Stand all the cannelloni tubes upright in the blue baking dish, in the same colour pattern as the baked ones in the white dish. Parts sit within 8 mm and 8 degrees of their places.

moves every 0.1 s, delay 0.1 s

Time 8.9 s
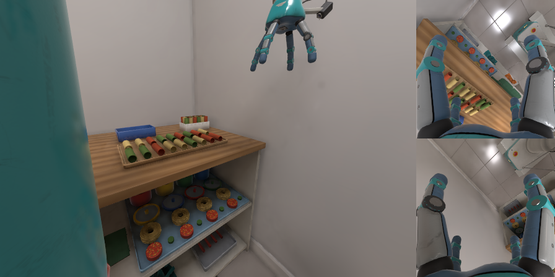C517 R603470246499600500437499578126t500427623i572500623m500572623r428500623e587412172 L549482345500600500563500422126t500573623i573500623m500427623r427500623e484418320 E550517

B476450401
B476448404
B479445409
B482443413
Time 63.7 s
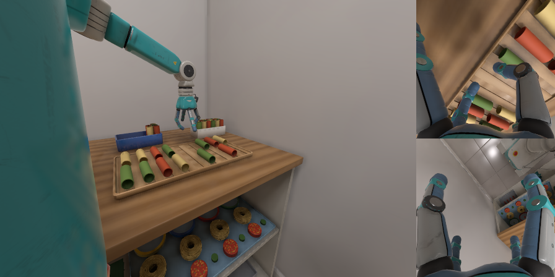C517 R603470246499600501437499578126t500427623i572500623m500572623r428500623e589412175 L487536392501600501588499547033t500524623i596500609m500477623r406500610e437455346 E550517

L521505498496491499500
L510501499
L503499499
hold
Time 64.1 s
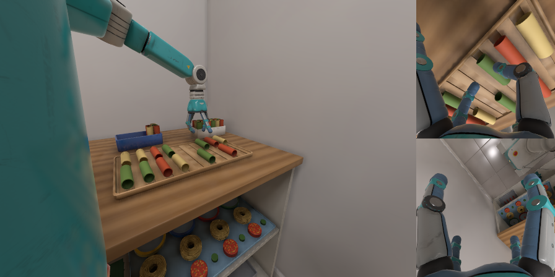C517 R603470246499600501437499578126t500427623i572500623m500572623r428500623e589412175 L493537391502600497584500554033t500524623i596500609m500477623r406500610e442457347 E550517

hold
L499506500500500500500
L499514500
L499522500
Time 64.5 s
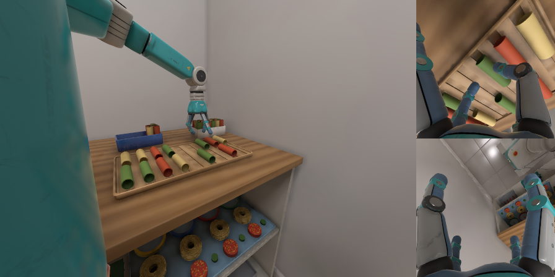C517 R603470246499600500437499578126t500427623i572500623m500572623r428500623e589412175 L493541391502600497584500554033t500524623i596500609m500477623r406500610e443458348 E550517

L500526499t500495500m500504500r498500498e509508503
L500522499m500505500
L500514500500500500500t500495500m500505500
L499507500t500495500m500505500
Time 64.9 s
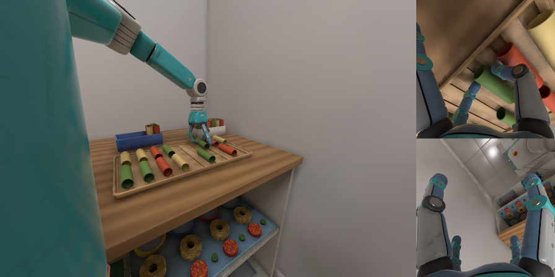C517 R603470246499600500437499578126t500427623i572500623m500572623r428500623e589412175 L493550391502600497584500554025t500519623i596500609m500480623r406500610e446461349 E550517

Lt500495500m500500499
Lt500499499m500502499r498500498
Li499500501r499500499
Li498500502
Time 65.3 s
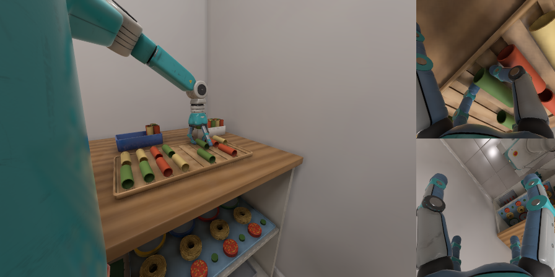C517 R603470246499600501437499578126t500427623i572500623m500572623r428500623e589412175 L493551391502600497584500554024t500517623i596500609m500480623r406500611e447462349 E550517

L499499498
L501492497504500502500i498500502
L502483495509500505500i499500501
L504473492511500507500
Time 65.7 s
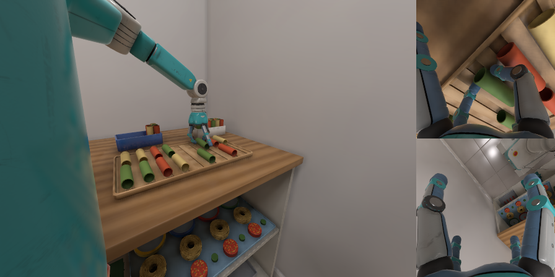C517 R603470246499600500437499578126t500427623i572500623m500572623r428500623e589412175 L494548390498600504584500554024t500518623i594500611m500481623r407500611e446459348 E550517

L505466490511500507500r499500499
L506464489511500507500
L505463489510499507500
L500457494506499504500
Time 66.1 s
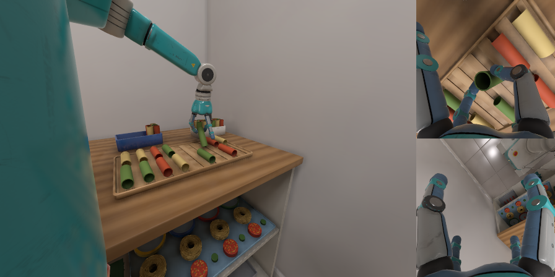C517 R603470246499600500437499578126t500427623i572500623m500572623r428500623e589412175 L496533386488597520584500554024t500518623i594500611m500481623r408500612e444450345 E550517

L492452501502497501500
L474458508500491500500
L457468513499485500500
L446482517499482500500
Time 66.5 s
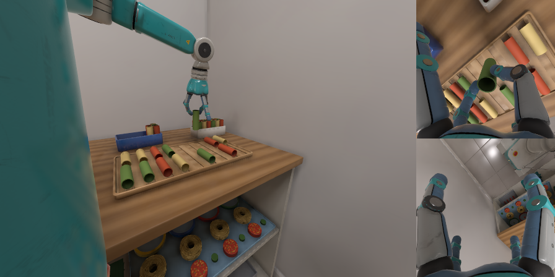C517 R603470246499600500437499578126t500427623i572500623m500572623r428500623e589412175 L485515389484597519576499564024t500518623i594500611m500481623r408500612e434447342 E550517

L441493519500480500500
L439498519500479500500
L438499519499479500500
L438498519499479500500
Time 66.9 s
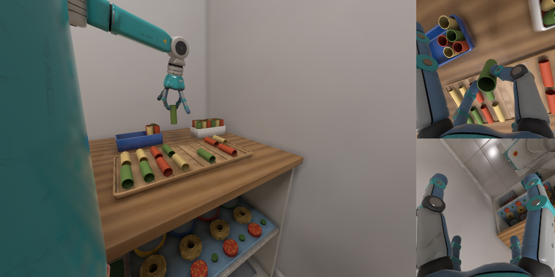C517 R603470246499600500437499578126t500427623i572500623m500572623r428500623e589412175 L459514398480597513553500585024t500518623i594500611m500481623r408500612e421451338 E550517

L440498519500480500500
L442498518500480501500
L448498516500482501500
L461499512500487500500
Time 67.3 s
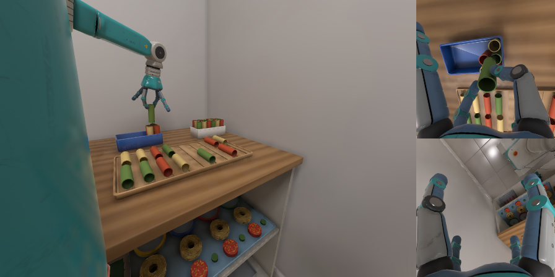C517 R603470246499600501437499578126t500427623i572500623m500572623r428500623e589412175 L434514406477597506525500597024t500518623i594500611m500481623r408500612e417453337 E550517

L475499508501491500500
L488498504
hold
hold
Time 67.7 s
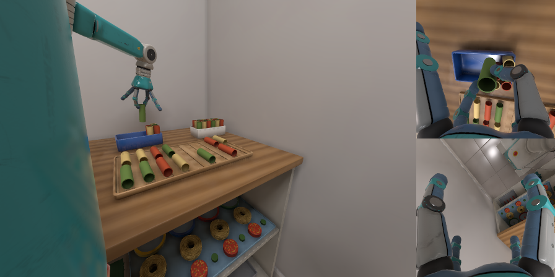C517 R603470246499600501437499578126t500427623i572500623m500572623r428500623e589412175 L427513408476597504518500598024t500518623i594500611m500481623r408500612e417454337 E550517

hold
L498504500498500496500
L497511500497499492500
L498519499498499493500
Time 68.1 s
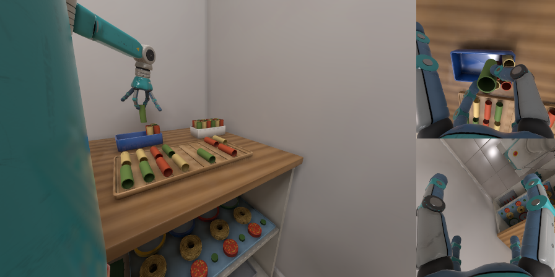C517 R603470246499600501437499578126t500427623i572500623m500572623r428500623e589412175 L427516408482598502517501599024t500518623i594500611m500481623r408500612e418454337 E550517

L501524498
L503525499
L504524501
L503523502500500499500
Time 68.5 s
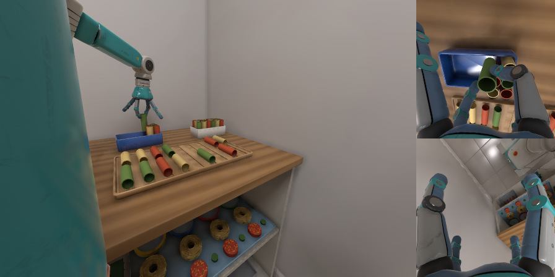C517 R603470246499600501437499578126t500427623i572500623m500572623r428500623e589412175 L428527408484599501517501599024t500518623i594500611m500481623r408500612e419456339 E550517

L503521502
L503518502
L502515502
L501510501
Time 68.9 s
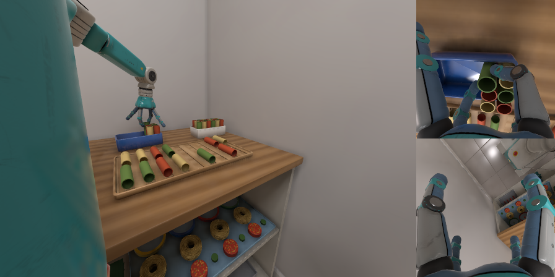C517 R603470246499600501437499578126t500427623i572500623m500572623r428500623e589412175 L429536409485599501517501599024t500518623i594500611m500481623r408500612e423459341 E550517

L500506500500500500500
Lm500501500r499500499
Lt500501500m500499500r499500500
Lt500503500m500497500
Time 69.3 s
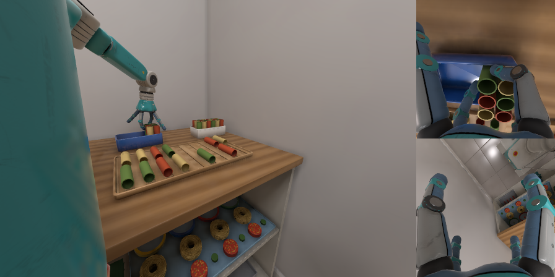C517 R603470246499600501437499578126t500427623i572500623m500572623r428500623e589412175 L429538409485599501517501599024t500518623i594500611m500481623r409500613e424459342 E550517

Lt500504500m500496500r499500499
Lt500504500r499500499
Li501500499r497500498
Li502500498r497500497
Lm500499500r497500497
Lr498500498
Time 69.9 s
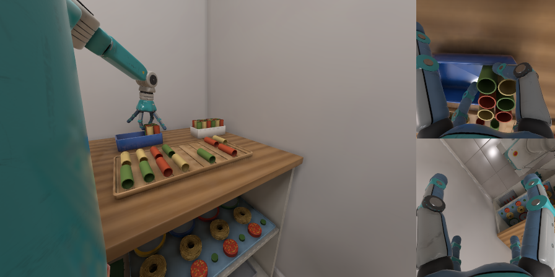C517 R603470246499600500437499578126t500427623i572500623m500572623r428500623e589412175 L429538409485599501517501599032t500523623i594500611m500478623r406500611e424459342 E550517

Li503500497r498500498
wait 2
L499491499i502500498
L499482499
L500470499500501500500
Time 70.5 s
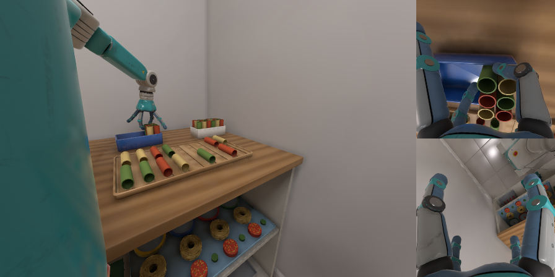C517 R603470246499600500437499578126t500427623i572500623m500572623r428500623e589412175 L429535409485599501517501599033t500523623i593500611m500477623r404500608e422458341 E550517

L501464494499503499500i502500498
L506477476498511496500
L511495457496520493500
L512508448495524492500i502500498
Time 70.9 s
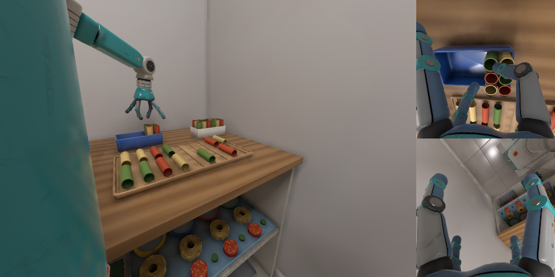C517 R603470246499600500437499578126t500427623i572500623m500572623r428500623e589412175 L431525402489599501529502596033t500523623i592500612m500477623r404500608e411456333 E550517

L514513446494526491500
L515515447494526491500i502500498
L514516446494526491500i502500498
L513514449495524491500i502500498e480507479
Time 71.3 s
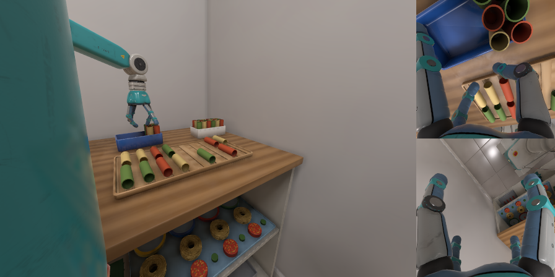C517 R603470246499600500437499578126t500427623i572500623m500572623r428500623e589412175 L438532378501600494564504577033t500523623i591500613m500477623r404500608e398458322 E550517

L512512456495521492500e485508484
L509509468496515494500
L505506479497510496500i504500497
L502502489
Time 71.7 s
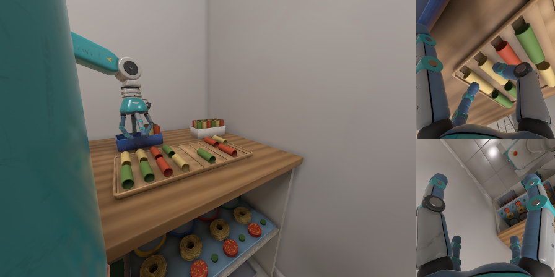C517 R603470246499600500437499578126t500427623i572500623m500572623r428500623e589412175 L443537361509599487583500556033t500523623i590500614m500477623r404500608e393460317 E550517

hold
L500499500500500500500i503500497
Li503500497
Li503500497
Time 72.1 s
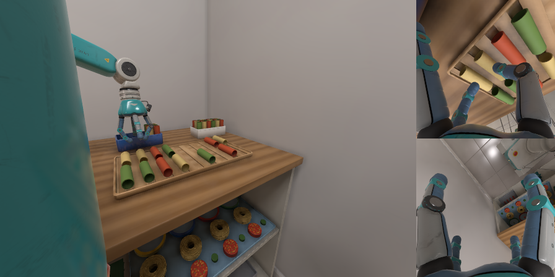C517 R603470246499600500437499578126t500427623i572500623m500572623r428500623e589412175 L443537360509598485584500554033t500523623i593500611m500477623r404500608e393460317 E550517

Li502500498
L499503500
L500510500
L500518500i504500496
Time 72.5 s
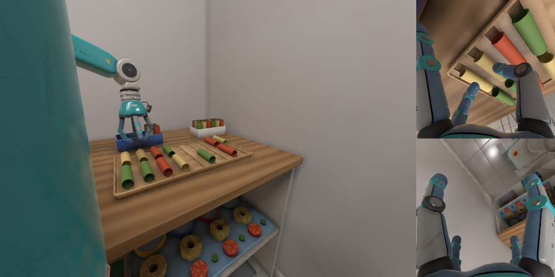C517 R603470246499600501437499578126t500427623i572500623m500572623r428500623e589412175 L443540360509598485584500554033t500523623i592500612m500477623r404500608e394460317 E550517

L500525500
L500524500t500496500m500505500
L500518499
L500511499t500496500
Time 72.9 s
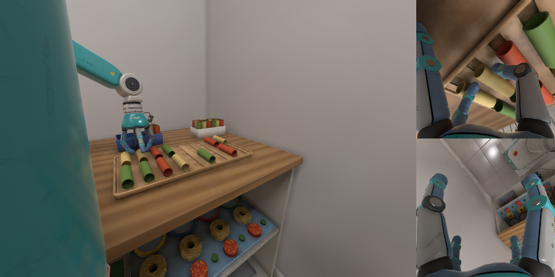C517 R603470246499600501437499578126t500427623i572500623m500572623r428500623e589412175 L443550360509599485584500554027t500520623i592500612m500480623r404500608e397459322 E550517

Lt500496500m500505500
L499500500t500496500m500500501
Lt500500499i504500497m500501500r500500501
Lt500500499i503500497m500501499r501500501
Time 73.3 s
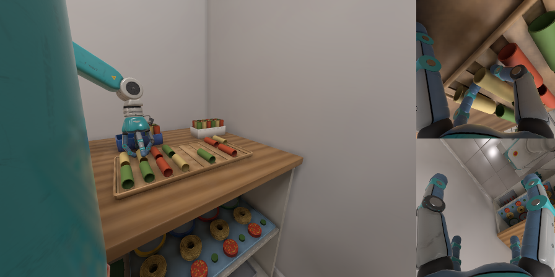C517 R603470246499600501437499578126t500427623i572500623m500572623r428500623e589412175 L443551360509599485584500554024t500518623i593500612m500481623r404500608e398459322 E550517

Li502500498r502500502
L501496499503500502500e499497498
L503488496510500506500i499500501r502500502e495495492
L504478492515500509500e490494485
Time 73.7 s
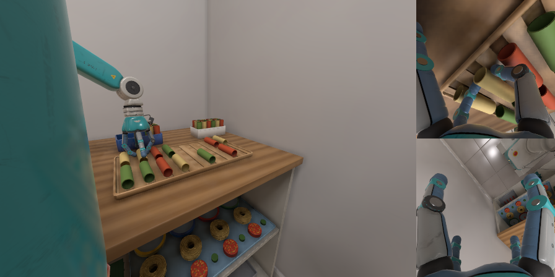C517 R603470247499600500437499578126t500427623i572500623m500572623r428500623e589412175 L444549359505600492584500554024t500519623i594500610m500481623r406500610e397458320 E550517

L505470490516500510500e488496483
L506465489516500510500
L507464489516500510500
L504460493512498508500
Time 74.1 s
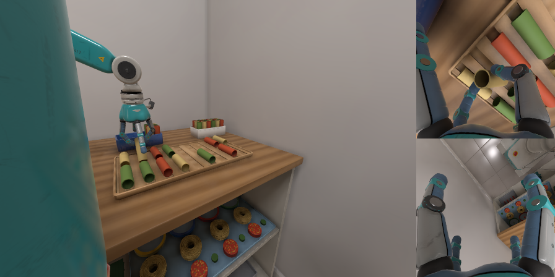C517 R603470246499600500437499578126t500427623i572500623m500572623r428500623e589412175 L446535355490598517584500554024t500519623i593500611m500481623r407500611e392456314 E550517

L500454501505494504500
L494456511501487501500e498503498
L489465522500477500500e503502506
L486477529499470499500e509499513
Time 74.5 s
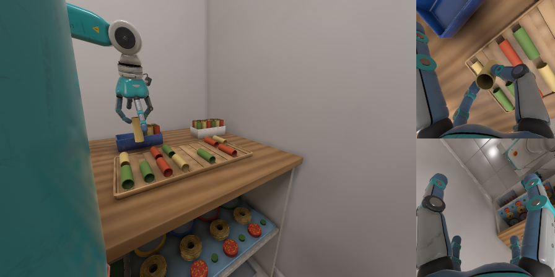C517 R603470246499600501437499578126t500427623i572500623m500572623r428500623e589412175 L444517360483597519572499570024t500519623i593500611m500481623r407500611e392456313 E550517

L486488531499467500500e513496517
L486495531500467500500e514498518
L485498531500468500500
L485498531500468500500
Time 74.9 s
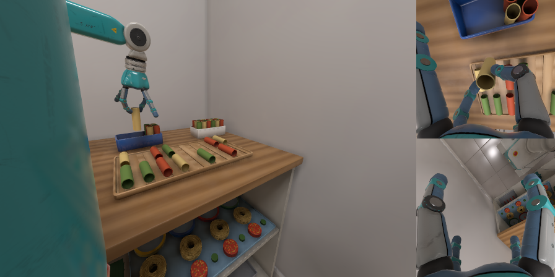C517 R603470246499600501437499578126t500427623i572500623m500572623r428500623e589412175 L438514373477597507529500596024t500519623i593500611m500481623r407500611e397455321 E550517

L485498530500468500500
L485498531500467500500
L485498531500468500500
L485498530501469500500
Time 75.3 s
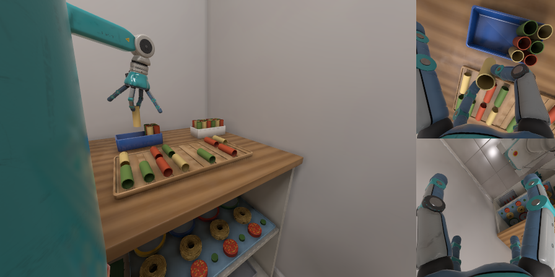C517 R603470246499600501437499578126t500427623i572500623m500572623r428500623e589412175 L431514387476597494480501598024t500519623i593500611m500481623r407500611e406454329 E550517

L485498528501471500500
L487498523500475500500
L492499516500483500500
L495499508501491500500
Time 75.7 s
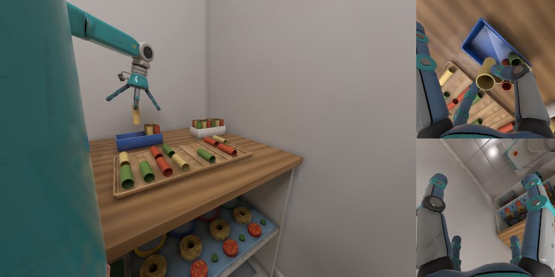C517 R603470246499600501437499578126t500427623i572500623m500572623r428500623e589412175 L426513397480597486446501584024t500519623i593500611m500481623r407500611e414456336 E550517

L498498503
L499498500
hold
L499499499500500500500
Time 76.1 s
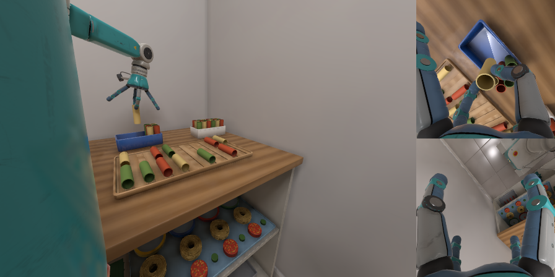C517 R603470246499600500437499578126t500427623i572500623m500572623r428500623e589412175 L426513398480597486443500583024t500519623i593500611m500481623r407500611e415456336 E550517

hold
hold
hold
hold
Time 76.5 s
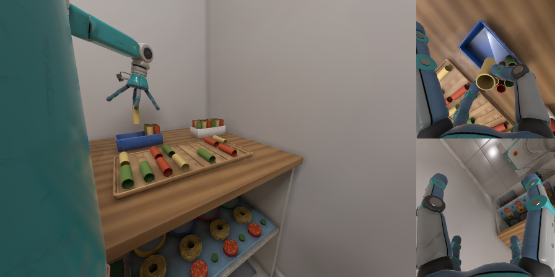C517 R603470246499600500437499578126t500427623i572500623m500572623r428500623e589412175 L426513397480597486443500582024t500519623i593500611m500481623r407500611e415456336 E550517

L500509499502499497500
L500519499503499494500
L500525499
L501528500
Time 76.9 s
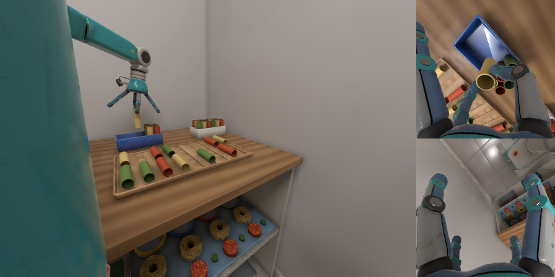C517 R603470246499600501437499578126t500427623i572500623m500572623r428500623e589412175 L426521397485598489443501582024t500519623i593500611m500481623r407500611e413456335 E550517

L503528502
L504526503
L504522503
L504519502
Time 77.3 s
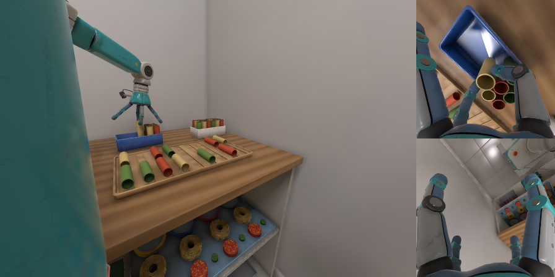C517 R603470246499600500437499578126t500427623i572500623m500572623r428500623e589412175 L428533398485598489443501582024t500519623i593500611m500481623r407500611e416459338 E550517

L502514501
L501508500
L499503499
Lt500501500m500499500
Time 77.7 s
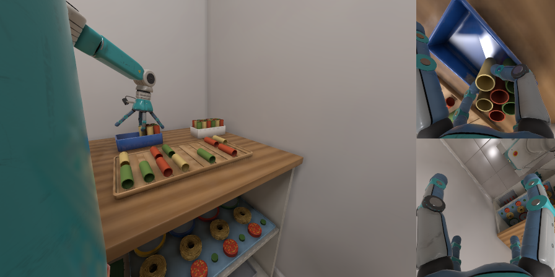C517 R603470246499600501437499578126t500427623i572500623m500572623r428500623e589412175 L428537399485598489443501582024t500519623i593500611m500481623r407500611e418460339 E550517

Lt500503500m500497500
hold
Lm500497500
Lt500501500i502500499r498500499
